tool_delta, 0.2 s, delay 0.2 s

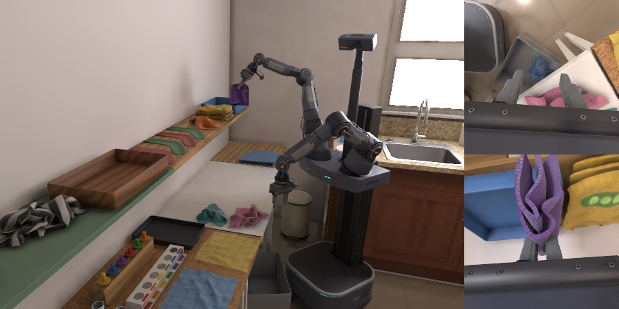R 52 319 2266, -54 82 18, -33 0 -94, 10. L 252 798 1527, 0 100 -1, -86 0 -52, 55. Base. Camera 1670, 0 33 94, 100 -1 0

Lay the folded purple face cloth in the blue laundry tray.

R456503536502499502496 L500500500 B500500500
